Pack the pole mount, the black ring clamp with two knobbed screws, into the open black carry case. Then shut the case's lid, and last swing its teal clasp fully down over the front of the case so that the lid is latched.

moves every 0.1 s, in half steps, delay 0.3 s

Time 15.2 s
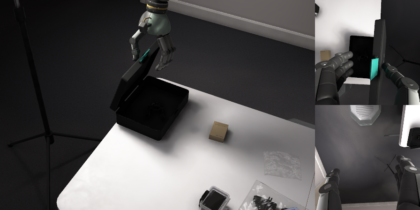C544 R553621602501600499455500411126t500425645i523574647m500574647r477574647e624534629 L501684490486594468412503548068t500544645i523458647m500459646r477458647e556584465

L505500502
hold
L503498501
hold
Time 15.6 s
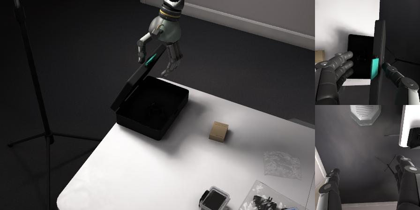C544 R553621602501600500455500411126t500425645i523574647m500574647r477574647e624534629 L505686488475594475413490547068t500544645i523458647m500458646r477458647e561585454

L509502496502500504500
L520510490509500509500
L529518483514502515500
L536526478520502521500
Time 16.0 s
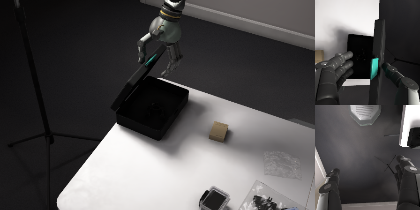C544 R553621603501600499455500411126t500425645i523574647m500574647r477574647e624534629 L505687488475593475413489548068t500544645i523458647m500458646r477458647e561585453

L540534478524502526500
L541538479527504527500
L539544480527506527500
L536552482527506527500
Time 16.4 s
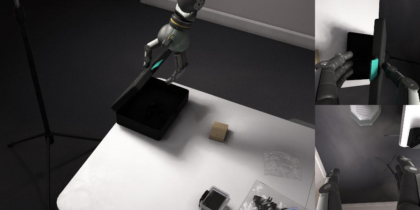C544 R553621602501600499455500411126t500425645i523574647m500574647r477574647e624534629 L510691485465592484415476547068t500544645i523458647m500459646r477458647e570588441

L529552483524504526500
L522548487522504521500
L517544489514506515500
L511536495507504510500
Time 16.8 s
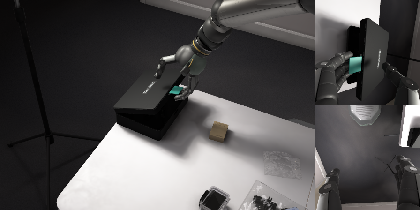C544 R553621602501600499455500411126t500425645i523574647m500574647r477574647e624534629 L517701481448585503423452542068t500544645i523458647m500458646r477458647e586591426

L508528498
L504520500
L504516500
L503510501
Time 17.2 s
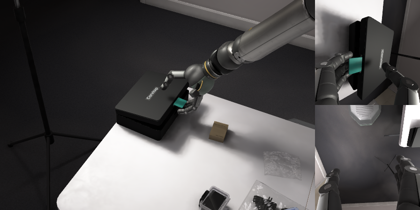C544 R553621602501600499455500411126t500425645i523574647m500574647r477574647e624534629 L521711478439578513430439538068t500544645i523458647m500458646r477458647e588594425

L503506501
L503504501
L503504501e499510503
L503504501e501512502
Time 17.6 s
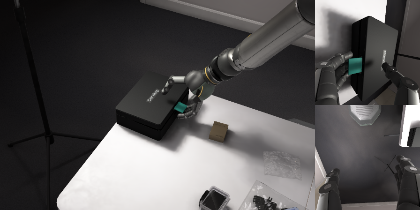C544 R553621602501600499455500411126t500425645i523574647m500574647r477574647e624534629 L521715478438578513431439538068t500544645i523458647m500458646r477458647e586596427

L504504498
L503504501
L501504502
L501504502
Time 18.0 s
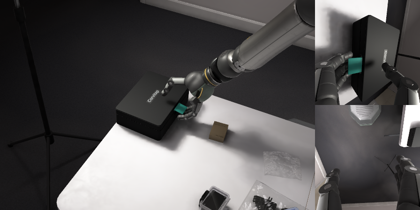C544 R553621602501600499455500411126t500425645i523574647m500574647r477574647e624534629 L521717478438578513431439538068t500544645i523458647m500458646r477458647e586597428

L503502501
hold
hold
hold
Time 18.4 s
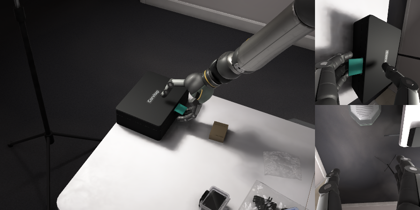C544 R553621602501600499455500411126t500425645i523574647m500574647r477574647e624534629 L521718478438578513431439538068t500544645i523458647m500458646r477458647e585598428

L518490495t500504500i500497500m500496500r500496500
L531482491502500499500t500507500i500493500m500493500r500493500
L525474487502504490500t500510500i500490500m500490500r500490500
L506468490502508481500t500512500i500489500m500489500r500489500
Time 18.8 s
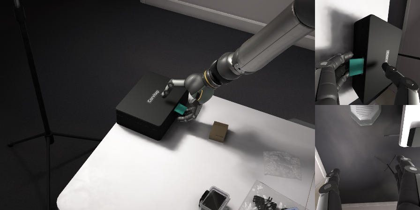C544 R553621602501600499455500411126t500425645i523574647m500574647r477574647e624534629 L521718478438578513431439538068t500544645i523458647m500458646r477458647e585598428

L488464495503510474500t500511500i500490500m500490500r500490500
L477466498504510469500
L468476503500506469500
L463490512495504471500
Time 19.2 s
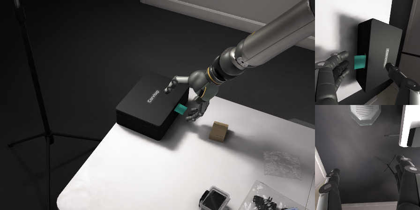C544 R553621602501600500455500411126t500425645i523574647m500574647r477574647e624534629 L525713476447583516427445540089t500554645i523447647m500447646r477447647e590593424

L466504517493502477500
L475518517491500482500
L488526511492500488500
L494528505
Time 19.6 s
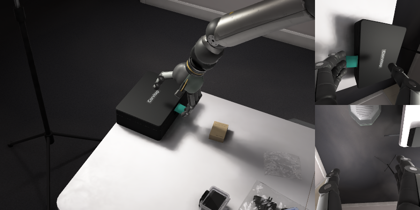C544 R553621602501600499455500411126t500425645i523574647m500574647r477574647e624534629 L518709477467593518418462543099t500559645i523442647m500442646r477442647e587592426

L497528504499500498500
L499522503
L499510503
hold
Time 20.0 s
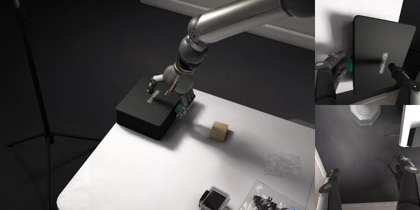C544 R553621603501600499455500411126t500425645i523574647m500574647r477574647e624534629 L515716479474596514416471545100t500559645i523442647m500442646r477442647e578595433

hold
hold
hold
Lm500500501
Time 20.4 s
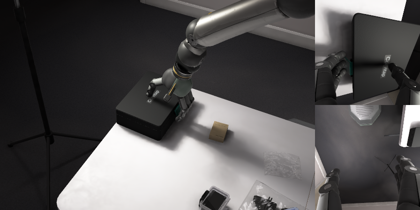C544 R553621602501600499455500411126t500425645i523574647m500574647r477574647e624534629 L514718479474596514416471545100t500559645i523442647m500442646r477441647e577597435

L501498502
hold
L501498502r500502500
Lm500501500
Lm500502500
Lm500501500
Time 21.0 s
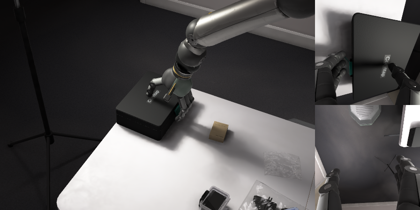C544 R553621602501600499455500411126t500425645i523574647m500574647r477574647e624534629 L514718479474596514416471545101t500559645i523442647m500441647r477441647e577597435

hold
L502500499t500499500i500501500m500501500
L502506499t500495500i500504500m500504500r500501500
L504514500t500492500i500507500m500499500r500499500
L506518499t500489500i500510500
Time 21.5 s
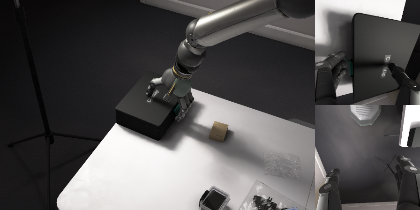C544 R553621602501600499455500411126t500425645i523574647m500574647r477574647e624534629 L514718479474596514416470545100t500560645i523442647m500442647r477442647e577597435

L510524497t500496501i500499500m500500499r500501500
L512530496t500495501i500498500m500504500r500504500
L511534495
L507532496t500491502i500501500m500504501r500505501
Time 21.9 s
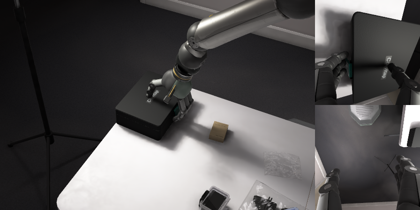C544 R553621602501600499455500411126t500425645i523574647m500574647r477574647e624534629 L514720479472595515416468544099t500558644i523450647m500441647r477441647e577598435

hold
Li500502500m500503500
L507526496r500502500
hold
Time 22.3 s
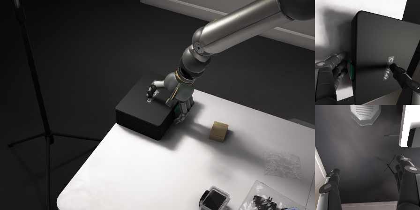C544 R554621602501600499455500411126t500425645i523574647m500574647r477574647e623534629 L514721479469594516417465543099t500562643i523447647m500445647r477445647e577599435

Lr500502500
Lt500488502i500501500m500502500
L506526499r500502500
Lr500503500
Li500501500m500503500
hold
Lt500487503
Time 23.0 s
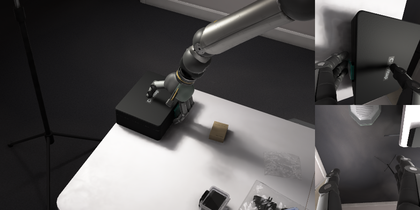C544 R554621603501600499455500411126t500425645i523574647m500574647r477574647e623534629 L514721479469593517417464543098t500562643i523449647m500446647r477446647e578599435

Li500501500
hold
hold
Lt500478502m500514500r500514500
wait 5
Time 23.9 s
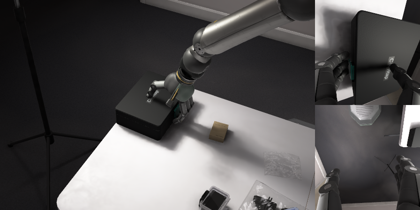C544 R554621602501600499455500411126t500425645i523574647m500574647r477574647e623534628 L514721479468593517417464544095t500562643i523450647m500449646r477449646e578599435

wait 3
L504530500
L504534500
L505540497
L505544497
hold
hold
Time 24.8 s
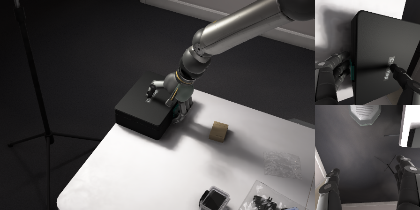C544 R554620603501600499455500411126t500425645i523574647m500574647r477574647e623534628 L514721479468593517417464543093t500562642i523450647m500452646r477451646e577599435

L505542497
hold
Lt500483503m500506500r500506500
Lt500494501m500502500r500502500
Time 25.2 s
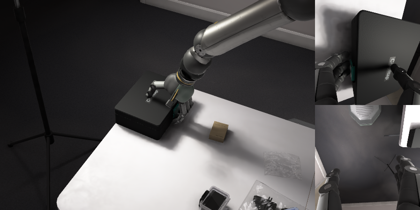C544 R554620603500600499455500411126t500425645i523574647m500574647r477574647e623534628 L514722479467593517418463543093t500563642i523450647m500452646r477452646e577599435

Lt500500501m500499500r500499500
Lt500499501i500499500
Li500498500m500497500r500497500
L510528497t500492503
R502498499 Lt500491504i500496500m500496500r500496500
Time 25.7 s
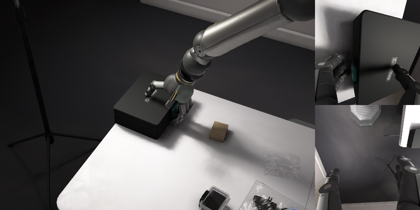C544 R554621603501600499455500411126t500425645i523574647m500574647r477574647e623534629 L514723480467593517418463543099t500570639i523450647m500453646r477453646e577600436

Lt500490505i500493500m500491500r500491500
Lt500489507i500490499m500488500r500488500
Lt500485509m500490500
L505524497t500479510r500495500
